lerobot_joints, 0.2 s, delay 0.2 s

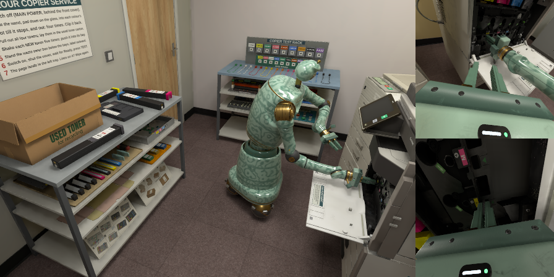R joints 35 -4 -3 70 26 8 -122, 744 -199 600, 100 1 -2, -2 0 -100, 4. L joints 80 35 -103 124 -5 -66 -75, 528 -9 676, 73 -59 -35, -63 -78 0, 28. Torso joints 94. Base. Camera 331 -1739 1629, -36 79 -50, 91 41 0
{"right_j1.pos": 35.5, "right_j2.pos": -3.6, "right_j3.pos": -2.8, "right_j4.pos": 70.4, "right_j5.pos": 25.8, "right_j6.pos": 7.7, "right_j7.pos": -122.5, "right_grip.pos": 3, "left_j1.pos": 80.3, "left_j2.pos": 34.7, "left_j3.pos": -103.4, "left_j4.pos": 124.0, "left_j5.pos": -4.5, "left_j6.pos": -65.6, "left_j7.pos": -74.6, "left_grip.pos": 25, "t1.pos": 93.6, "forward.pos": 0.0, "left.pos": 0.0, "turn_left.pos": 0.0}

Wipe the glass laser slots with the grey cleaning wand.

{"right_j1.pos": 32.3, "right_j2.pos": -5.6, "right_j3.pos": -0.2, "right_j4.pos": 75.6, "right_j5.pos": 25.7, "right_j6.pos": 2.9, "right_j7.pos": -122.7, "right_grip.pos": 0, "left_j1.pos": 80.4, "left_j2.pos": 34.7, "left_j3.pos": -103.4, "left_j4.pos": 124.1, "left_j5.pos": -4.5, "left_j6.pos": -65.7, "left_j7.pos": -74.6, "left_grip.pos": 25, "t1.pos": 93.4, "forward.pos": 0.2, "left.pos": 0.0, "turn_left.pos": 0.0}
